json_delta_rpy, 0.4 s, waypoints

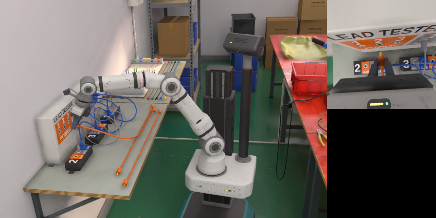R 361 -595 157, 6 -42 -91, -99 -13 0, 17. Base. Camera 1663 315 897, -86 -31 -41, -31 95 -5

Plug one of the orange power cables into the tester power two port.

{"arm": {"position": {"x": 1.2, "y": -1.0, "z": -2.1}, "rotation": {"roll": -0.1, "pitch": 0.0, "yaw": 0.1}, "grip": 0.00}, "base": {"forward": -0.1, "left": 0.0, "turn_left": 0.0}}
